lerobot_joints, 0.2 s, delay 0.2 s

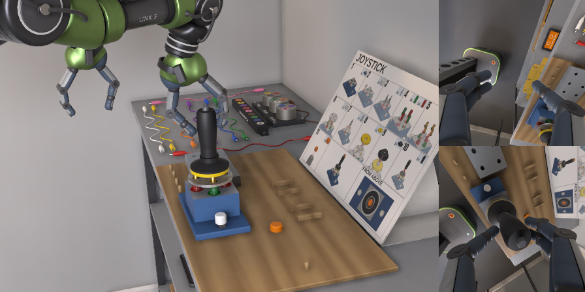R joints -34 42 47 18 -102 54, 598 132 210, 30 -9 -95, 90 -30 31, 43, tips 0 -30 145, 12 30 147, -12 29 147. L joints 29 -14 121 12 -73 161, 384 370 201, -7 -2 -100, 98 17 -7, 68, tips 0 43 145, 12 -42 146, -12 -42 147. Torso joints 836. Base. Camera 388 -939 601, 20 91 -37, 97 -24 -6
{"right_j1.pos": -34.4, "right_j2.pos": 42.3, "right_j3.pos": 47.2, "right_j4.pos": 17.8, "right_j5.pos": -102.4, "right_j6.pos": 54.2, "right_grip.pos": 34, "right_thumb_x.pos": 0.0, "right_thumb_y.pos": -30.4, "right_thumb_z.pos": 145.5, "right_index_x.pos": 11.5, "right_index_y.pos": 29.8, "right_index_z.pos": 147.0, "right_middle_x.pos": -11.5, "right_middle_y.pos": 29.4, "right_middle_z.pos": 147.0, "left_j1.pos": 29.4, "left_j2.pos": -14.1, "left_j3.pos": 121.2, "left_j4.pos": 12.0, "left_j5.pos": -72.9, "left_j6.pos": 160.6, "left_grip.pos": 54, "left_thumb_x.pos": 0.0, "left_thumb_y.pos": 43.1, "left_thumb_z.pos": 145.1, "left_index_x.pos": 11.5, "left_index_y.pos": -42.0, "left_index_z.pos": 146.5, "left_middle_x.pos": -11.5, "left_middle_y.pos": -41.6, "left_middle_z.pos": 146.5, "t1.pos": 836.0, "forward.pos": 0.0, "left.pos": 0.0, "turn_left.pos": 0.0}

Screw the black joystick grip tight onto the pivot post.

{"right_j1.pos": -34.2, "right_j2.pos": 42.4, "right_j3.pos": 47.0, "right_j4.pos": -3.6, "right_j5.pos": -111.3, "right_j6.pos": -8.9, "right_grip.pos": 34, "right_thumb_x.pos": 0.0, "right_thumb_y.pos": -29.9, "right_thumb_z.pos": 145.4, "right_index_x.pos": 11.5, "right_index_y.pos": 29.1, "right_index_z.pos": 146.9, "right_middle_x.pos": -11.5, "right_middle_y.pos": 28.8, "right_middle_z.pos": 146.9, "left_j1.pos": 29.4, "left_j2.pos": -14.1, "left_j3.pos": 121.2, "left_j4.pos": 12.0, "left_j5.pos": -72.9, "left_j6.pos": 160.6, "left_grip.pos": 54, "left_thumb_x.pos": 0.0, "left_thumb_y.pos": 43.6, "left_thumb_z.pos": 145.1, "left_index_x.pos": 11.5, "left_index_y.pos": -42.3, "left_index_z.pos": 146.5, "left_middle_x.pos": -11.5, "left_middle_y.pos": -42.4, "left_middle_z.pos": 146.5, "t1.pos": 836.0, "forward.pos": -0.1, "left.pos": 0.0, "turn_left.pos": 0.0}
